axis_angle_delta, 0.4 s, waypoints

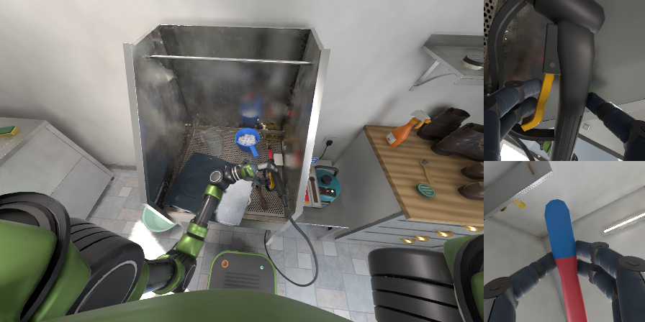R 160 -675 939, 61 -11 78, -24 92 32, 13, tips 0 -14 144, 12 17 146, -12 15 146. L 474 -100 1026, 13 -94 -31, 26 -27 93, 46, tips 0 30 144, 12 -31 146, -12 -36 146. Base. Head 5 55. Camera 104 3 1650, 57 5 -82, 9 -100 0

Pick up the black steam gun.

right position: 0.0 0.0 0.0; gripper: 0.0; thumb: 0.0 1.7 -0.8; index: 0.0 -1.7 -0.7; middle: 0.0 -1.4 -0.6
left position: -4.2 0.7 0.1; rotation: -0.89 0.46 -0.02 0.8; gripper: 3.2; thumb: 0.0 -2.6 -0.8; index: 0.0 2.5 -0.7; middle: 0.0 2.2 -0.6
base: 0.0 0.0 0.0
head: -0.1 0.0
